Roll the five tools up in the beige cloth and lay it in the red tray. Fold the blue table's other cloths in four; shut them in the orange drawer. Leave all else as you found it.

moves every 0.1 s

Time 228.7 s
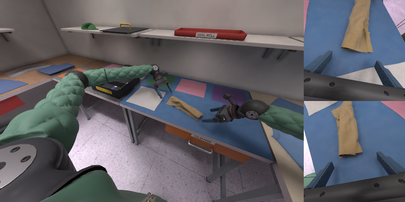C541 R585619354452572551573499569109e690567229 L530620408548570448427500432108e391572379

R497504491505501505500 L500500500497500496500
R498502495
R499500498501500501500
hold
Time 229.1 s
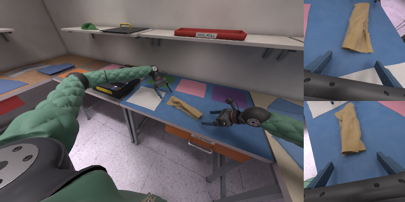C541 R584620352449567555573500568109e691569225 L530620408551567446427500432108e391574378

hold
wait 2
R499499500
L499498500
R499499500
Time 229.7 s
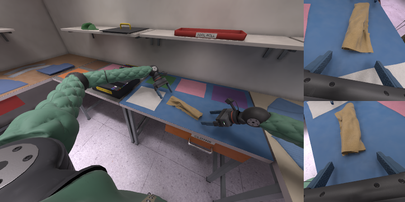C541 R584620352449567555573500568109e691569225 L530620408551567446427500432108e391574378

hold
hold
hold
R497495503497500497500 L496496499502499503500
R494490507494500494497 L492492499505498506497
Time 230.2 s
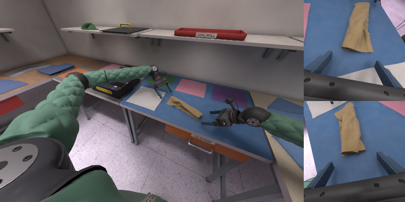C541 R584620353450568554573500568109e690569226 L530620408550568447427500432108e390573378

R489485511491500491500 L487487499508498508500
R488483513489500490500 L484485498510497510500e494477500
R487481514488500489497 L483483499512497511497
R488481514488500488500 L483483499512497512500
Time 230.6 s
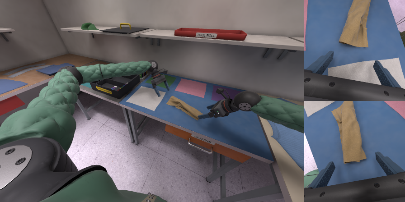C541 R579614358460582542573500568103e688562244 L524615408542581459430500428102e386563377

R488482515487500488497 L484484498511496512497
R487485516487500488500 L484484498511496511500
R484491518488500489497 L483488492510495511497
R481497521489500489500e471481558 L482493486509493512500e501494500
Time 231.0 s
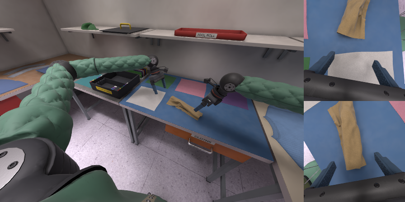C541 R573608366475593526573501568097e679553266 L517609407529592475435500424096e382556375

R479501523489500489497 L482496482508492512497
R478502524489500489500 L481497480507491511500
R478503523489500489497 L481497480507491511497
R480503522489500490500 L483497480508491512500
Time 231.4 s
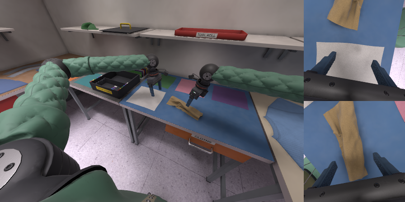C541 R564609376491599509573500568091e665546289 L509608399515598489446499416090e378552373

R485507517492501492497 L484498481507492511497e500483500
R490511512495500494500 L486497482506493510500e502483501
R495513505497500497500 L489496485505494508497e501491501
R498512501499500499500 L493498490503496505500e504500502
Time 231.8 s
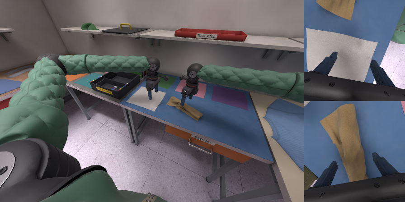C541 R559615382500600500573500568088e656546300 L503609392502600499455500411084e378547372

L496498495501498502497e502500501
R500500499 L498498498500500501500
L500499499500500501497
hold
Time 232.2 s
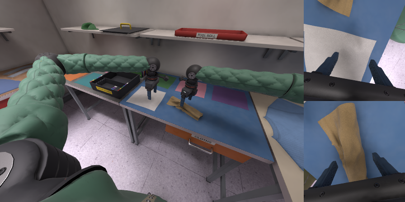C541 R559616382500600500573500568088e655546301 L502608391500600500457500410078e377546372

R501499499 L501498499500500500497
hold
L500498498500500500497
R501498498
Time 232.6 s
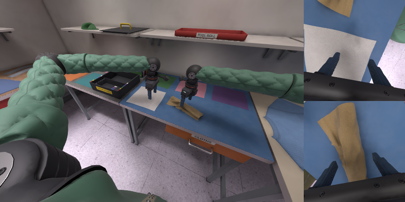C541 R559616382500600500573500568088e655546301 L502608391500600500457500410072e377546372

R502498498 L501499497500500500497
hold
L501498498500500500497
R500499499
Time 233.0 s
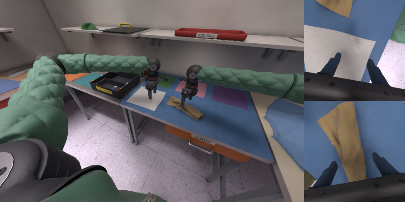C541 R560616382500600500573500568088e655546300 L502608391500600500457500410066e377546372

L500498499500500500497
hold
L501498499500500500497
hold
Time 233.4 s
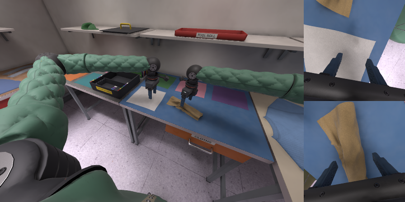C541 R560616382500600500573500568088e655546300 L502608391500600500457500410060e377546372

L500499499500500500497
L500499499
L500498499501500500497
hold
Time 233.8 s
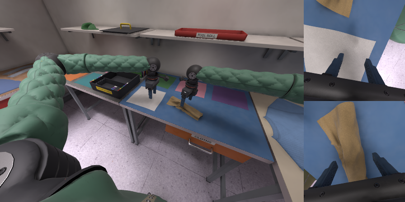C541 R560616382500600500573500568088e655546300 L502608391500600500457500410054e377546372

L500498499500500500497
L501499499
L501499499500500500497
hold
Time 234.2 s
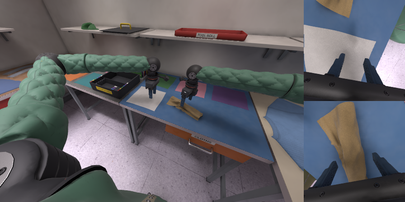C541 R560616382500600500573500568088e655546300 L502608391500600500457500410048e377546372

L500498498500500500497
hold
R500499499500500500496 L500498499500500500497
R500501499
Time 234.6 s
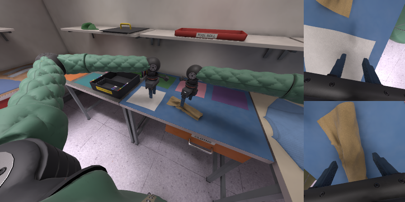C541 R560616382500600500573500568088e655546300 L502608391500600500457500410042e377546372

R500504499
R499507499500500500496
R499509499
R499511499e496506504
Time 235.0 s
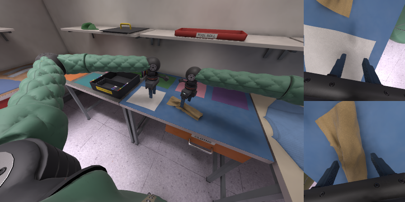C541 R559620382500600500573500568080e655548301 L502608391500600500457500410042e377546372

R500511499 Le503502502
R500510499
R500508499
R500509498500500500497
